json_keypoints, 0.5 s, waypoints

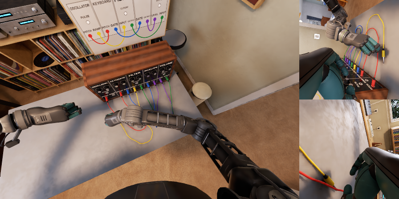R 366 196 922, 53 28 -80, -47 88 0, 14, tips 17 27 106, 17 68 108, 6 44 74, -10 40 66. L 381 329 1078, 65 -10 -75, 14 99 -1, 14, tips 17 -27 107, 17 -67 108, 6 -43 75, -10 -40 66. Base. Head -5 68. Camera 217 -5 1516, 37 -3 -93, -8 -100 0
{"right": {"points": [301.8, 161.9, 1017.7, 373.5, 181.1, 922.0, 357.6, 210.7, 921.8], "thumb": [17.2, 26.9, 106.1], "index": [17.3, 67.6, 108.1], "middle": [6.1, 43.5, 74.4], "ring": [-10.3, 40.0, 65.8]}, "left": {"points": [302.8, 340.2, 1168.0, 383.6, 345.2, 1077.8, 378.9, 312.0, 1078.0], "thumb": [17.2, -26.7, 106.6], "index": [17.5, -67.4, 107.7], "middle": [6.3, -43.3, 74.6], "ring": [-10.2, -40.1, 66.4]}, "base": [0.0, 0.0, 0.000], "head": [-0.082, 1.188]}

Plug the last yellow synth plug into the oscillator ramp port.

{"right": {"points": [296.2, 171.9, 982.2, 367.0, 192.6, 886.4, 352.7, 219.2, 886.3], "thumb": [17.2, 26.7, 107.0], "index": [17.5, 65.4, 108.0], "middle": [6.1, 43.7, 74.0], "ring": [-10.0, 40.0, 66.4]}, "left": {"points": [302.8, 340.3, 1168.1, 383.6, 345.5, 1078.0, 378.9, 311.9, 1078.2], "thumb": [17.3, -26.3, 106.7], "index": [17.7, -67.1, 108.3], "middle": [6.6, -43.1, 74.5], "ring": [-10.2, -40.1, 65.6]}}
